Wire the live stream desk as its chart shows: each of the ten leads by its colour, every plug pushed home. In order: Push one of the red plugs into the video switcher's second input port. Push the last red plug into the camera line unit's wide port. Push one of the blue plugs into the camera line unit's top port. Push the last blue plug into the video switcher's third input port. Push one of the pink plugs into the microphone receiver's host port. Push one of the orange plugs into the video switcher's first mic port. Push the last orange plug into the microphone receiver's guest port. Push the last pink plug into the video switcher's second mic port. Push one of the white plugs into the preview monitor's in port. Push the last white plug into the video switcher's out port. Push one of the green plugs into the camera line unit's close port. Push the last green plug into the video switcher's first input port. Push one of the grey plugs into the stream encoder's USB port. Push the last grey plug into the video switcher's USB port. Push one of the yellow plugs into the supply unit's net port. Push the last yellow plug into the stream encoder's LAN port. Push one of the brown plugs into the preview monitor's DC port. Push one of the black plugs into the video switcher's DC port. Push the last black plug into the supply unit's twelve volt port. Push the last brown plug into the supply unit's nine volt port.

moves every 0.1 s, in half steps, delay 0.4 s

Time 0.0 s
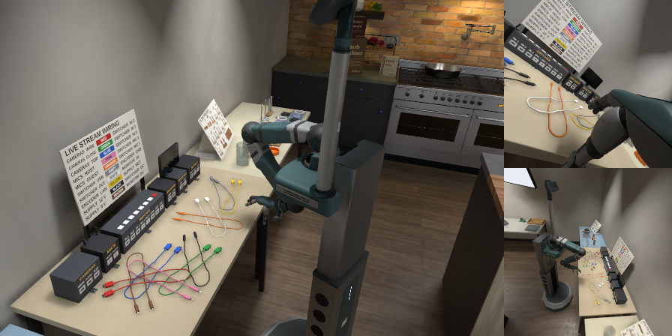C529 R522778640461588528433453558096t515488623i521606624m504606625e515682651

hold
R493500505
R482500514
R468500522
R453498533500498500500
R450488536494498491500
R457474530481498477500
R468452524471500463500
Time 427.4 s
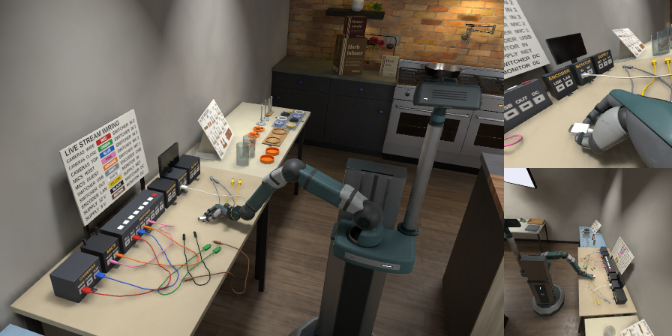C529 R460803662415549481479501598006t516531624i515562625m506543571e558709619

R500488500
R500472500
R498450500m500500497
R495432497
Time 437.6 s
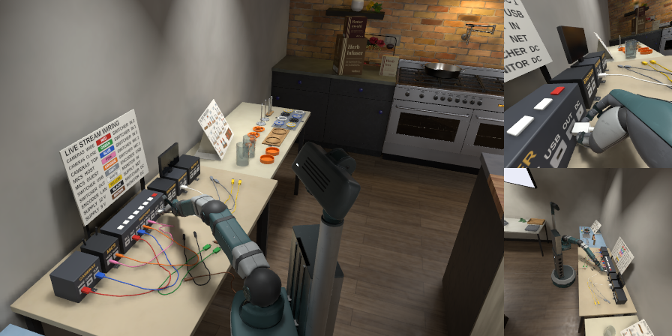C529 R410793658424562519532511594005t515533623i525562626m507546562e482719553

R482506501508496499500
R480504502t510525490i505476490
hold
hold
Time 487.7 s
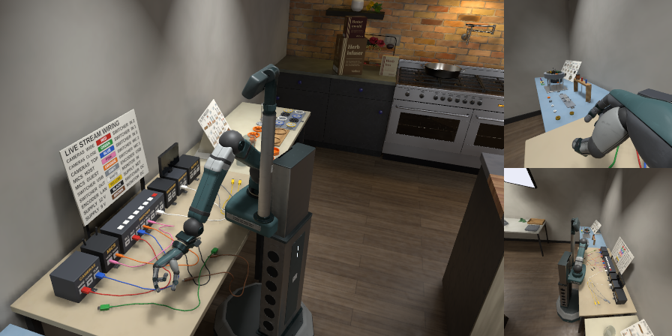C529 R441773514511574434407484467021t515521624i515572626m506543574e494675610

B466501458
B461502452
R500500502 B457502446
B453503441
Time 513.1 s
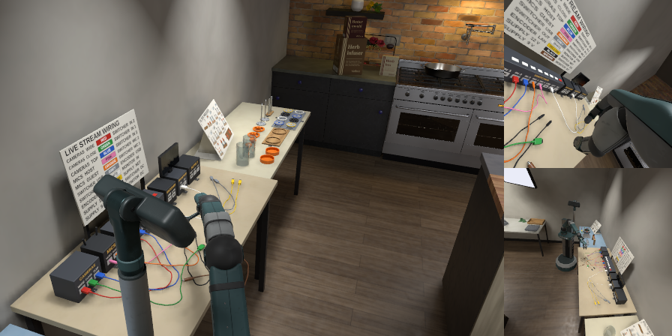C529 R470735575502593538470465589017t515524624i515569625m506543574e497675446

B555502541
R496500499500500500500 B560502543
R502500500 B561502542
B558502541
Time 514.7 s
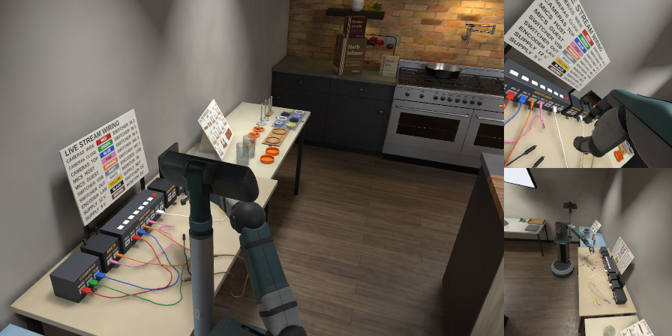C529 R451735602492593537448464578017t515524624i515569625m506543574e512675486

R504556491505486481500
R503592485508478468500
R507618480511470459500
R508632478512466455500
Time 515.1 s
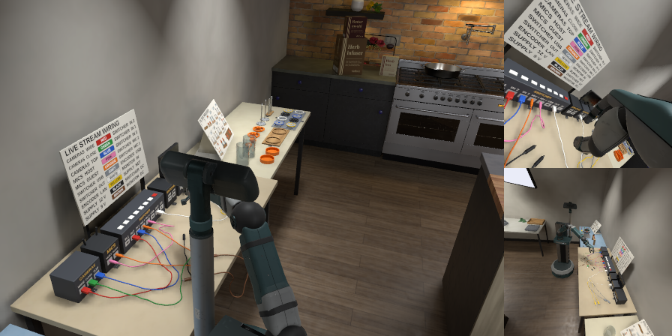C529 R452735603492593537448464578017t515524624i515569625m506543574e512675486

R508632478512466457500
R508630478511468459500
R508620480509470464500
R505590485506480477500
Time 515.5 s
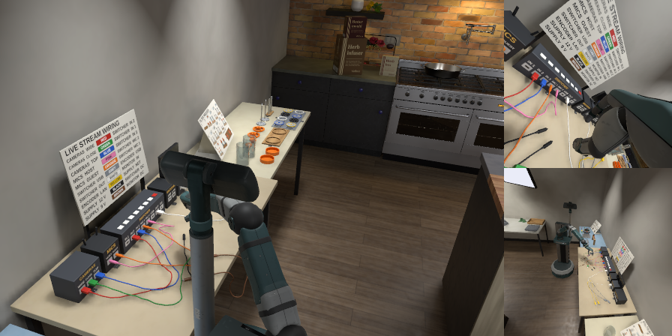C529 R453753600506590542430474566021t515522624i515572625m506543574e510679488

R502554491502490489500
R502524498501496496500
hold
R500500500
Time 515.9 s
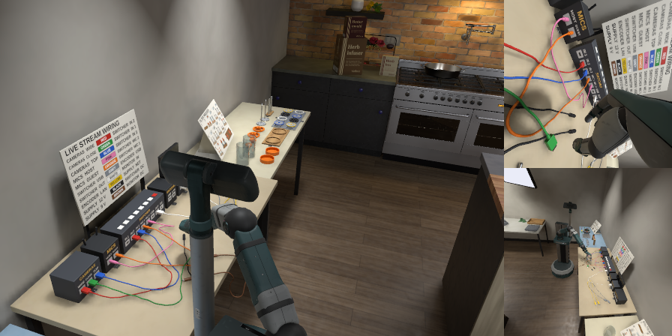C529 R456781596521582553411494545021t515521624i515572625m506543574e506687493

hold
R500502502
R507518517498504500500
R514536534498506500500
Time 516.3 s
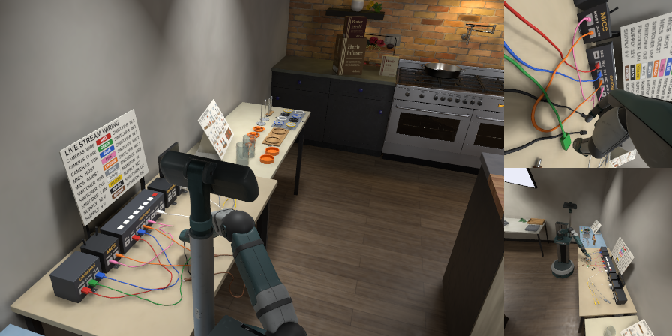C529 R456788595523580555409498541021t515521624i515572625m506543574e504690495

R516550544498508500500
R516554542498508502500
R511544526
R506526511500502500500
R503510504
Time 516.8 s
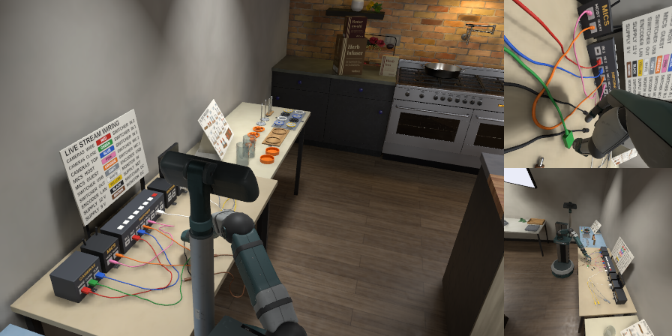C529 R458792599524581554410498543021t515521624i515572625m506543574e504695498

hold
hold
hold
hold
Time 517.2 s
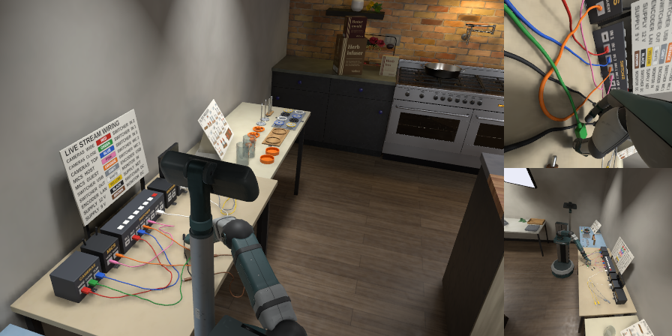C529 R460801605525582552411498546021t515521624i515572625m506543574e504704503

hold
Rt500505500i500497500
Ri500496500
hold
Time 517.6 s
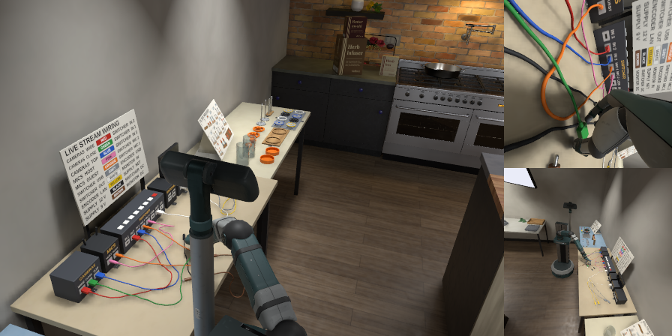C529 R460802605525582552411498546021t515521624i515572625m506543574e504705503

Rt500504500i500496500
Rt500504500i500496500
hold
Rt500504500i500496500
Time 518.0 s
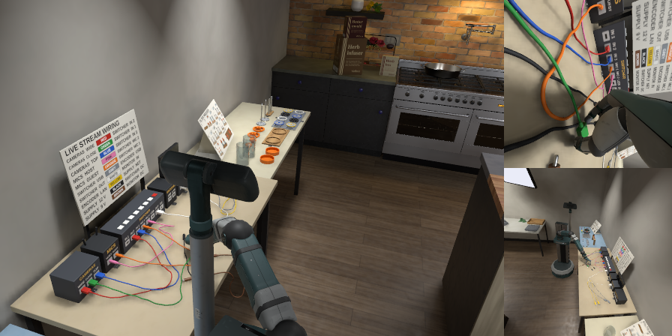C529 R460802605525582552411498546016t515525624i515570625m506543574e504705503

Ri500496500
Rt500504500i500496500
Rt500499500i500500501
Rt501509498i501491498m500500499
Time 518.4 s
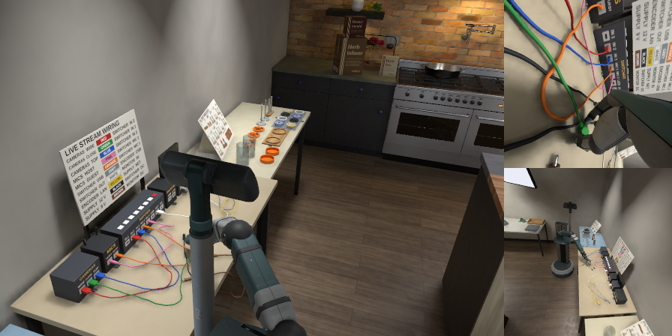C529 R460802605525582552411498546011t515529624i515566625m506543574e504705503

Rt502520493i503480493m500500497
Rt503528489i505472488
Rm500500497
Rm500500497
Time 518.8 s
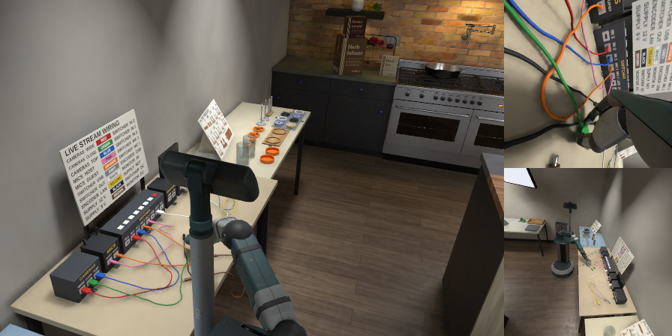C529 R460802605525582552411498546009t515530624i515565626m506543574e504705503

Rm500500497
Rm500500497
hold
R500498500t503526490m500500497
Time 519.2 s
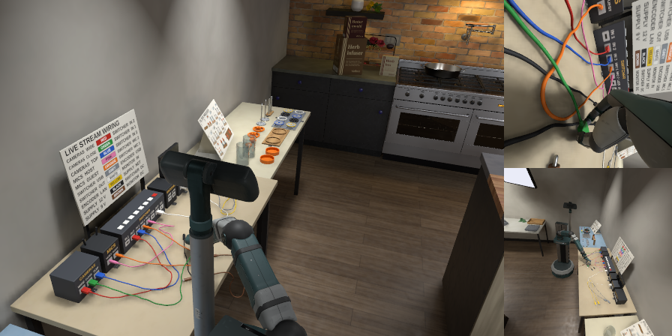C529 R460802605525582552411498546005t515533624i515563625m506544570e504705503

R500486500
R500470498
R499450492m500500497
R497430484500498500500
R489414463500496500500
R482408438500492500500m500501499
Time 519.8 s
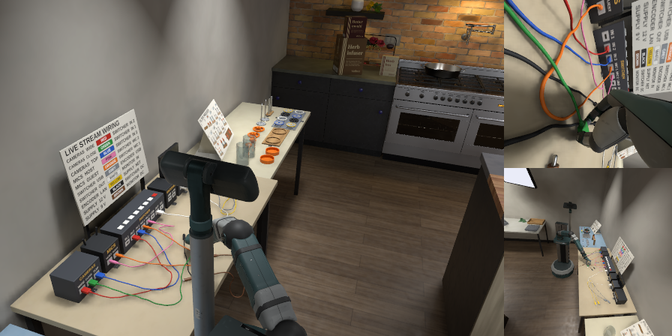C529 R460801605525582552411498546005t515533624i515563625m506544566e504704503

R476412415502488498500
R471420400500486498500
R469432390500486498500
R466444384500484498500
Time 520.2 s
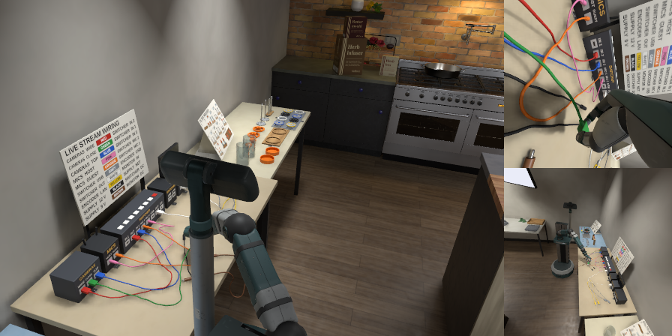C529 R459787601524582552411498545005t515533624i515563625m506544563e506693497

R465454378500482498500
R462462375500480498500
R462482373500480498500
R463502377500480498500
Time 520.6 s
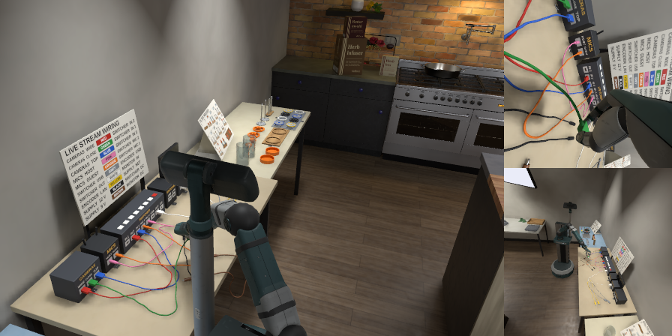C529 R453769580520581556407498536005t515533624i515563625m506545563e508674482

R469516402500482500500
R477522431500488500500
R484518460
R493508483498498498500
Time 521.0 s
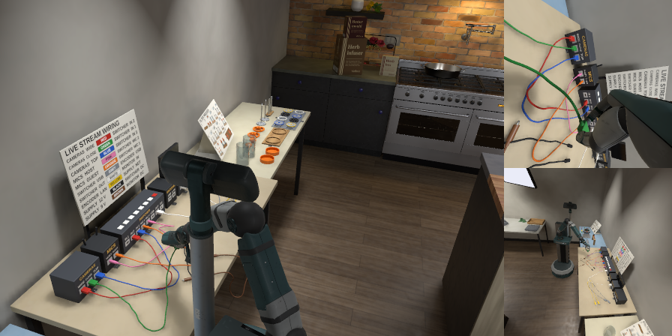C529 R445761554513580559402499522005t515533624i515563625m506545563e511663466

hold
R500500498500500500500
hold
hold
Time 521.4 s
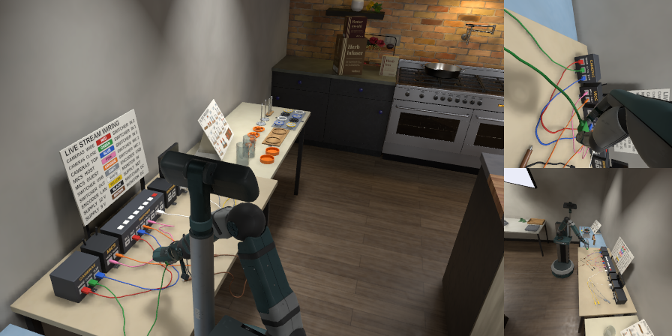C529 R440765539507580560401499513005t515533624i515563625m506545563e510661461

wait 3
B503500502
B509500504
R500500502 B516500508
B523500513
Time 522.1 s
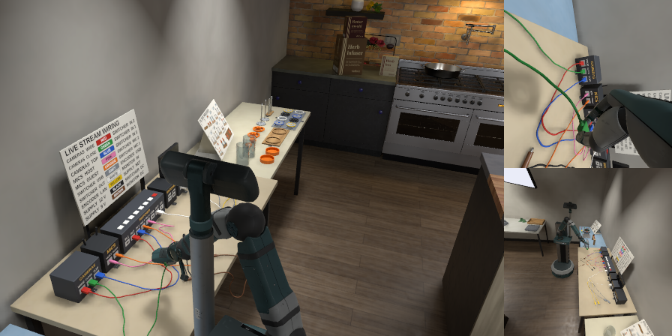C529 R440765538507580560401500512005t515533624i515563625m506545563e510660460

B530501517
B536501521
B542501522
B548501523
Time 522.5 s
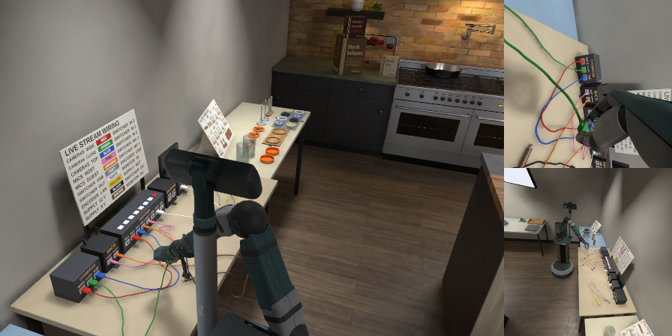C529 R441765542506580560401500511005t515533624i515563625m506545563e512661463

R500500500 B553502526
B557502528
B561502528
B565502530
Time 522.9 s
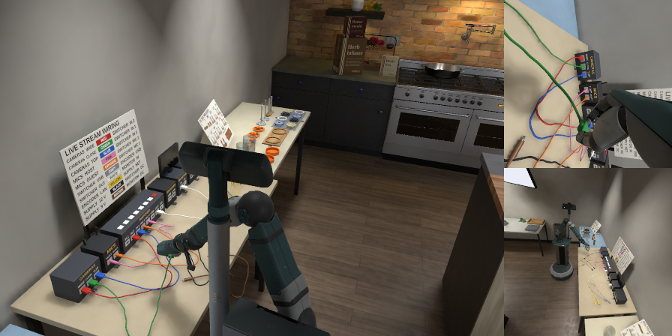C529 R442765550503580560400500505005t515533624i515563625m506545563e516661476

B568502532
B571502533
B572503533
B573503534
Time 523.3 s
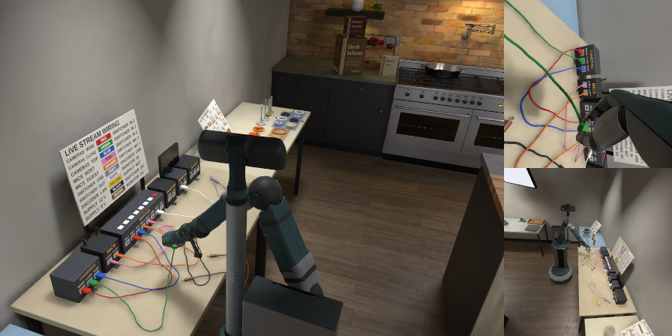C529 R442765565498580560400500497005t515533624i515563625m506545563e523661496

B573503533
B572502532
B571502532
B570502532
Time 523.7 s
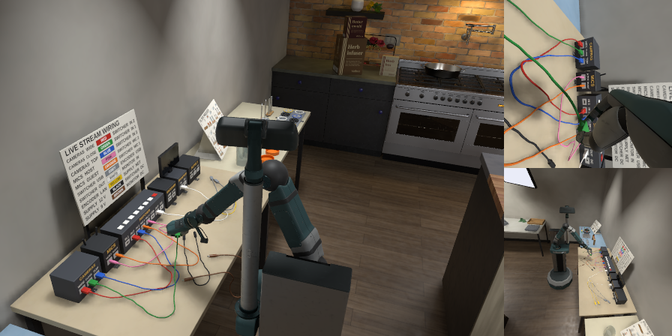C529 R442765582491580560401499486005t515533624i515563625m506545563e529661521

B567502532
B564502530
B560502528
B556502525
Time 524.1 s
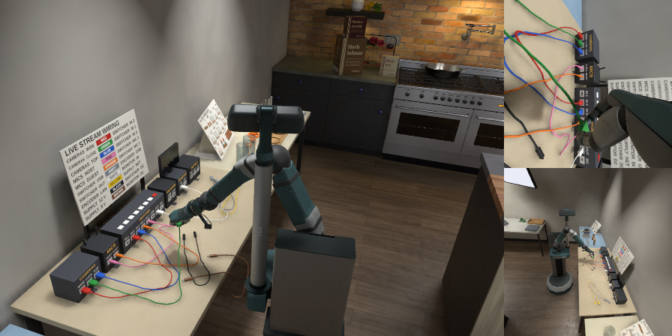C529 R440765600486580558403499477005t515533624i515563625m506545563e533661549

B552502523
B546501520
B540501517
R500500500 B534501516
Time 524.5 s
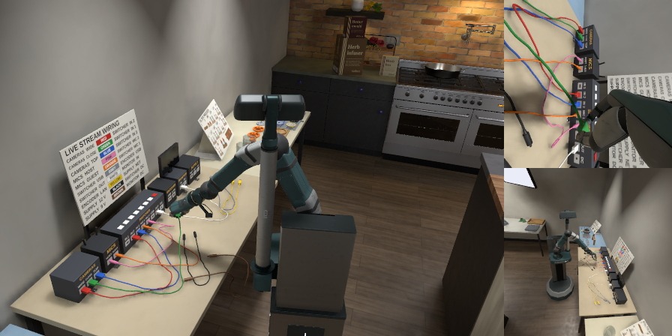C529 R437765615480580557405500468005t515533624i516563625m506545563e534661573

B528501513
B521501508
R502498498 B514501505
B507501503
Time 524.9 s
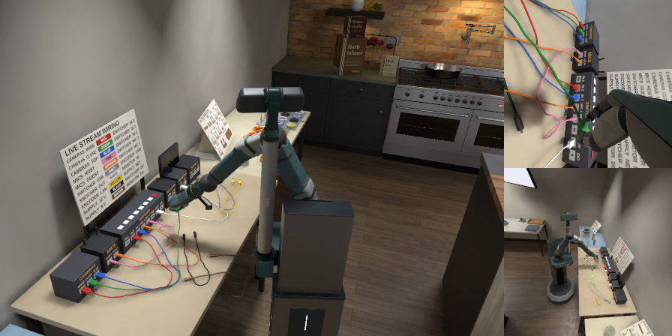C529 R433765626477580556407499462005t515533624i516563625m506545563e533661591

B504501505
B509501512
B518501523
R498500502 B528501532
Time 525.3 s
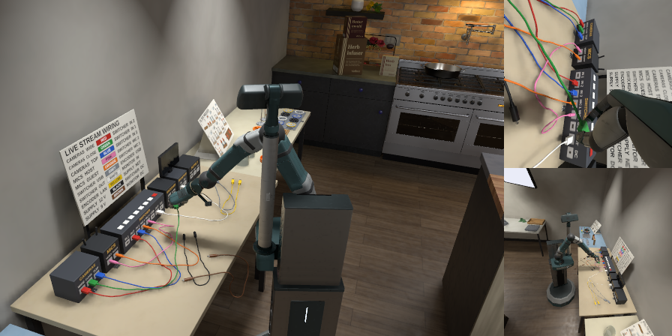C529 R432765631476580555408500460005t515533624i516563625m506545563e532661600

B536502540
B544502549
R500500500 B550503557
R500500500 B555503565
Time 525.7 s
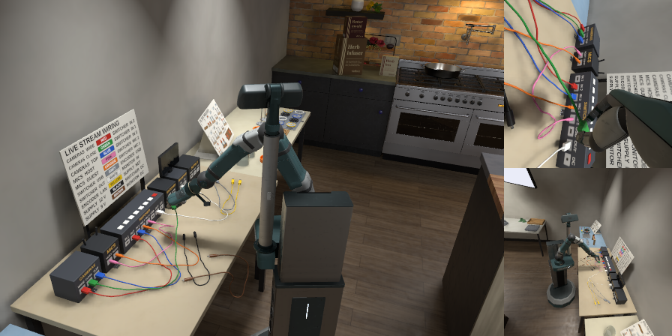C529 R429765629473580554411500455005t515533624i516563625m506545563e531661602

B560504571
R500502498500500500500 B564505575
B566505577
R500500498t504526490 B567505577
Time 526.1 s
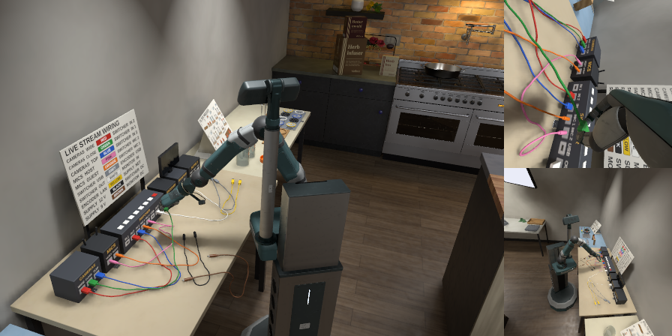C529 R420765625464580548419499441005t515533624i516563625m506545563e526661614

B565505577
B563505575
B560504570
R500500500 B555504564
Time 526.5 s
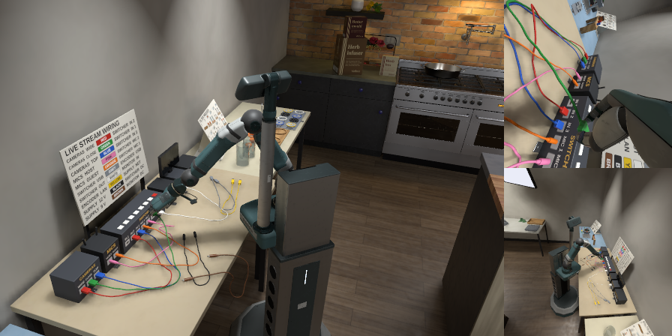C529 R409765616454580539435499424005t515533624i516563625m506545563e514661630

B549503558
B543503549
B535502539
R500500500 B527501529
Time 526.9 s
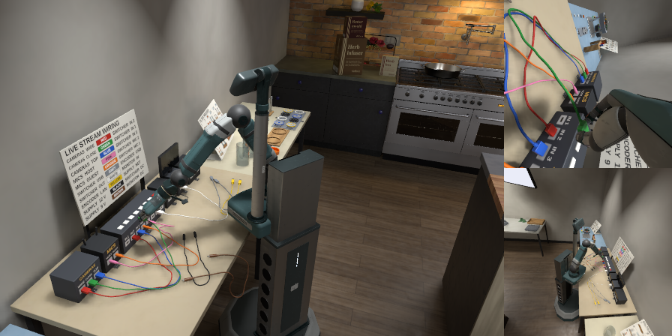C529 R400765605447580528454499411005t515533624i516563625m506545563e500661643

B517501517
R502498500 B508501508
R500498502
hold
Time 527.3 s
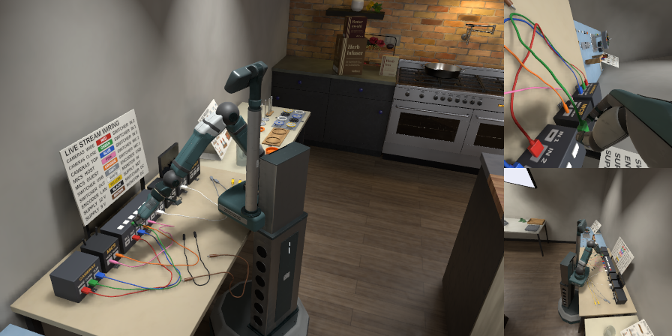C529 R396765597443580519467499405005t515533624i516563625m506545563e488661649

hold
hold
hold
hold
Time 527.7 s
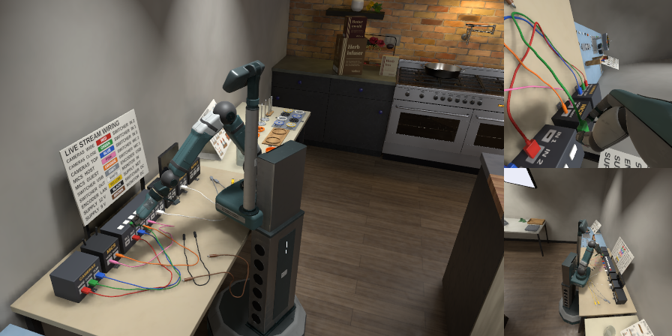C529 R395765597443580518469500405005t515533624i516563625m506545563e485661651

hold
hold
B500500500
hold
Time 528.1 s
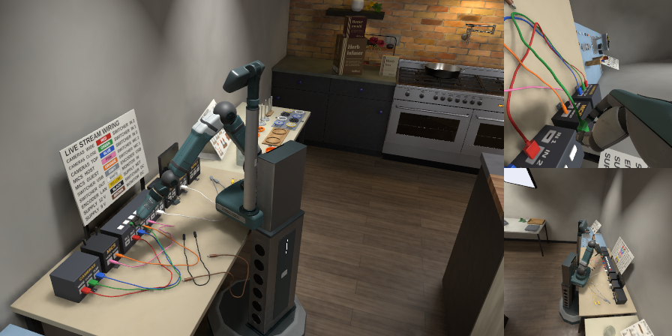C529 R395765597443580518469500405005t515533624i516563625m506545563e485661651

R502510500
R506530499
R509556496500498502500
R513584495499496504500
R509594496
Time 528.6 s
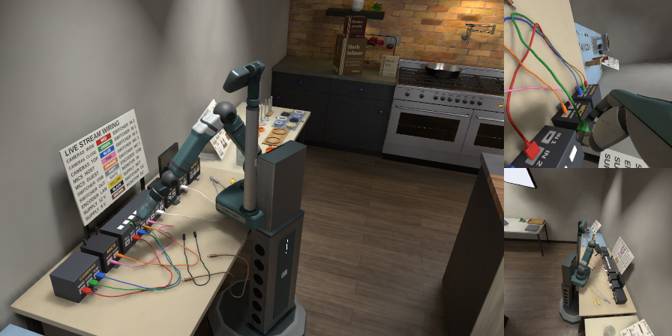C529 R395765596442580518469500405005t515533624i516563625m506545563e485661651

R498584500
R491564504500502500500
R489544504
R492526501
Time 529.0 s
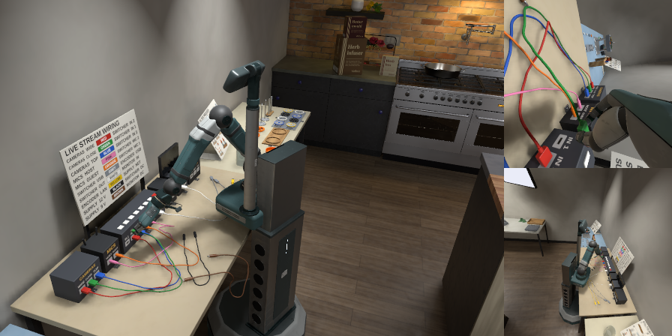C529 R397777596441579517471499404005t515533624i516563625m506545563e480665647

hold
hold
hold
hold
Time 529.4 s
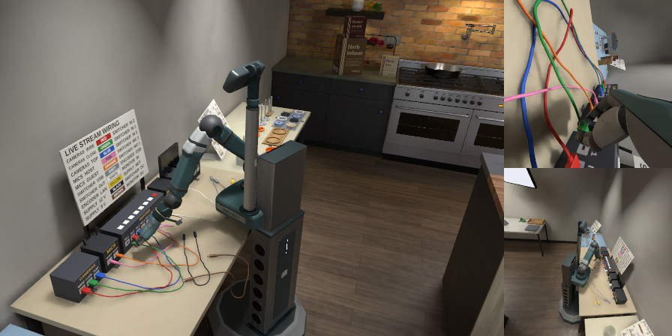C529 R395791596441579517470499405005t515533624i516563625m506545563e471673641

R491500506500502502500
R481500510499502504500
R479500508
R485500505500502502500
